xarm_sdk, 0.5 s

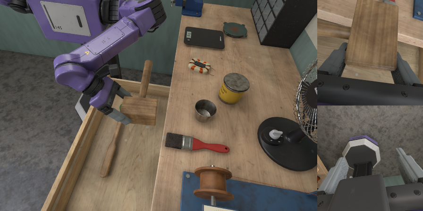R 481 -200 1028, 0 0 -100, 0 -100 0, 94. L 558 404 974, 0 71 -71, 100 7 7, 79. Camera 886 531 1476, -59 -5 -81, -15 99 5
right.set_servo_cartesian([481.2, -199.9, 1027.6, -179.9, 0.0, 0.0])
right.set_gripper_position(850)
left.set_servo_cartesian([558.2, 403.7, 974.1, 174.4, -44.8, 97.8])
left.set_gripper_position(711)

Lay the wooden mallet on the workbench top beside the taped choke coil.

right.set_servo_cartesian([480.4, -199.7, 1028.0, -179.9, -0.1, 0.0])
left.set_servo_cartesian([459.9, 482.0, 975.7, 175.3, -45.2, 100.6])
left.set_gripper_position(620)
